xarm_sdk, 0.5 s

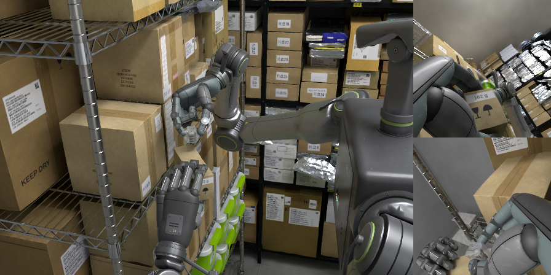R 494 -85 1373, -19 80 -57, 98 20 -4, 14, tips 17 33 148, 18 76 150, 8 53 77, -12 51 68, -26 49 62. L 452 12 1286, -7 -100 -1, 3 1 -100, 62, tips 18 -14 148, 24 -94 149, 5 -95 149, -15 -94 145, -33 -91 130. Camera 253 832 1821, 19 -87 -44, -98 -20 -3
right.set_servo_cartesian([494.2, -85.3, 1373.2, -176.5, -55.2, 98.9])
right.set_gripper_position(102)
right.move_thumb(17.3, 33.1, 148.2)
right.move_index(18.2, 76.3, 149.6)
right.move_middle(7.7, 53.0, 76.8)
right.move_ring(-12.0, 50.8, 68.0)
right.move_little(-26.1, 49.4, 61.7)
left.set_servo_cartesian([452.4, 12.1, 1285.5, -90.5, 1.5, 176.0])
left.set_gripper_position(463)
left.move_thumb(18.1, -14.5, 148.1)
left.move_index(24.4, -94.4, 149.1)
left.move_middle(5.3, -94.6, 149.4)
left.move_ring(-14.7, -94.3, 144.9)
left.move_little(-32.8, -90.7, 130.2)

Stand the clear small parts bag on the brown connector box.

right.set_servo_cartesian([490.2, -47.7, 1346.8, -179.8, -56.6, 108.7])
right.set_gripper_position(0)
right.move_thumb(18.2, 40.4, 147.0)
right.move_index(19.1, 69.2, 148.0)
right.move_middle(7.7, 53.0, 76.7)
right.move_ring(-12.1, 51.0, 67.9)
right.move_little(-25.7, 49.4, 61.6)
left.set_servo_cartesian([452.0, 13.0, 1285.9, -90.3, 1.6, 176.0])
left.set_gripper_position(352)
left.move_thumb(16.8, -32.6, 146.1)
left.move_index(24.0, -84.4, 148.1)
left.move_middle(5.7, -89.5, 148.8)
left.move_ring(-14.4, -91.3, 144.6)
left.move_little(-32.7, -90.5, 130.2)
